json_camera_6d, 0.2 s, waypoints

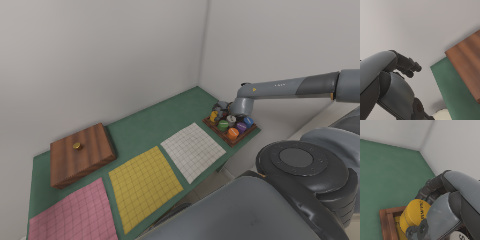R 209 -30 706, -21 55 81, 8 -81 58, 45, tips 17 16 124, 26 77 125, 6 78 125, -14 43 57. L -555 163 283, 1 66 75, 66 57 -50, 96, tips 17 13 122, 29 -106 123, 6 -107 125, -18 -107 121. Base. Head -26 49. Camera 1379, 0 -66 -75
{"right": {"position": [0.209, -0.030, 0.706], "rotation": [-0.975, -0.186, -0.122, 0.082, -0.812, 0.578], "gripper": 0.045, "thumb": [0.017, 0.016, 0.124], "index": [0.026, 0.077, 0.125], "middle": [0.006, 0.078, 0.125], "ring": [-0.014, 0.043, 0.057]}, "left": {"position": [-0.555, 0.163, 0.283], "rotation": [0.754, -0.498, 0.429, 0.657, 0.565, -0.499], "gripper": 0.096, "thumb": [0.017, 0.013, 0.122], "index": [0.029, -0.106, 0.123], "middle": [0.006, -0.107, 0.125], "ring": [-0.018, -0.107, 0.121]}, "base": [0.000, 0.000, 0.000], "head": [-0.451, 0.851]}

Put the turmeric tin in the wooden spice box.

{"right": {"position": [0.208, -0.030, 0.707], "rotation": [-0.975, -0.186, -0.123, 0.082, -0.812, 0.578], "gripper": 0.030, "thumb": [0.018, 0.036, 0.120], "index": [0.025, 0.067, 0.124], "middle": [0.006, 0.068, 0.122], "ring": [-0.013, 0.043, 0.057]}, "left": {"position": [-0.555, 0.163, 0.283], "rotation": [0.754, -0.498, 0.429, 0.657, 0.565, -0.499], "gripper": 0.096, "thumb": [0.017, 0.013, 0.122], "index": [0.029, -0.106, 0.124], "middle": [0.006, -0.107, 0.125], "ring": [-0.018, -0.107, 0.121]}, "base": [0.000, 0.000, 0.000], "head": [-0.450, 0.851]}
